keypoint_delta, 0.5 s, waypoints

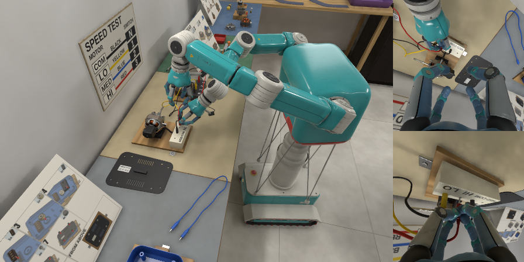R -71 735 790, -71 69 -16, -27 -48 -84, 1, tips 0 -1 120, 7 0 123, 0 13 121, -11 0 122. L -75 560 720, -12 99 -4, 86 9 -51, 47, tips 0 30 123, 30 0 123, 0 -31 123, -30 0 123. Base. Camera 823, -1 71 70, 100 1 0

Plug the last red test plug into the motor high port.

R499506500500497495502502503t500512492i475500482m500479487r522500486 L500500500496500503503501498i500500500m500500501r500500500 B500500500
